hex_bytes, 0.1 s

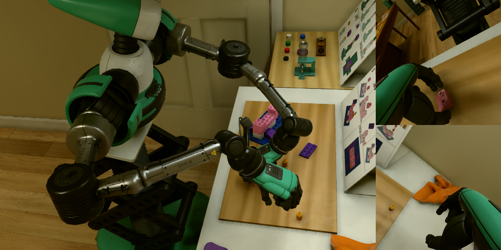R 113 801 636, 1 100 0, 97 -1 -24, 26, tips 15 18 125, 15 75 126, 6 44 74, -10 41 66, -22 39 59. L 87 949 858, 1 100 -1, 100 -1 0, 44, tips 15 -17 124, 23 -76 125, 6 -76 125, -10 -41 66, -22 -39 59. Base. Camera 1743, -9 64 76, 99 14 0

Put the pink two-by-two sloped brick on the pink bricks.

800800800800800800BAA8008008008008008008008008008008008008008008008007FD80E800800800A428007F080080080D800800811800800800800800800800800800800
